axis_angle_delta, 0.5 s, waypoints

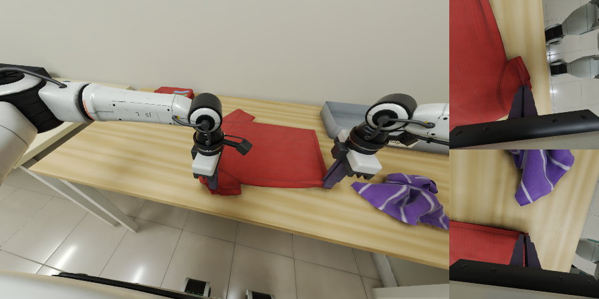R 462 -275 25, 0 0 -100, -100 7 0, 5. L 401 85 27, 0 0 -100, -100 7 0, 3. Base. Head 9 46. Camera 150 12 450, 69 10 -72, 15 -99 0

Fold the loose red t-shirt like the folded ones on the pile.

right position: -2.9 0.2 0.1; rotation: -0.04 0.60 -0.80 0.1; gripper: 0.6
left position: -2.8 0.2 0.3; rotation: 0.56 0.82 0.08 0.1; gripper: 0.0
base: 0.0 0.0 0.0
